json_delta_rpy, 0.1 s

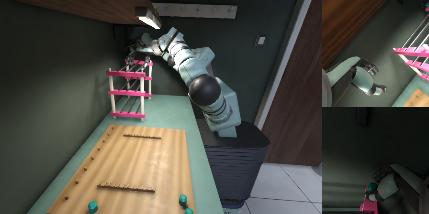R 737 -374 355, 25 46 -85, 91 -40 5, 39, tips 13 13 104, 18 65 105, 3 65 105. L 542 169 384, 42 -7 -90, -89 16 -43, 40, tips 13 -11 105, 17 -64 105, 4 -65 106. Base. Camera 391 875 512, 4 -90 -42, -100 -6 4

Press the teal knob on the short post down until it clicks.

{"right": {"position": {"x": -0.5, "y": 0.2, "z": -5.9}}}
